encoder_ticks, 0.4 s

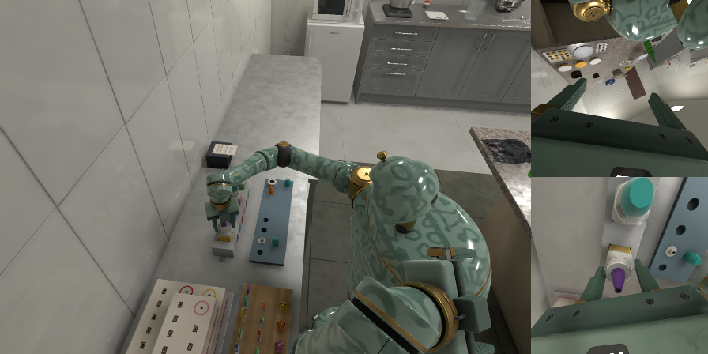R joints 94 47 -78 89 -135 120 81, 556 -281 940, 0 0 -100, -98 -17 0, 51. L joints 118 4 9 83 -132 -144 32, 183 264 1436, -84 -25 -48, -5 -84 54, 110. Torso joints 258. Base. Camera 483 421 1846, -8 -72 -69, -99 11 0
3123,2582,1161,3065,507,3410,2970,51,3385,2099,2145,2996,550,406,2409,110,258,0,0,2048

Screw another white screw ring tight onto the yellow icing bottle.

3181,2586,1077,3068,577,3350,2469,51,3385,2099,2145,2996,550,406,2409,110,258,0,0,2048
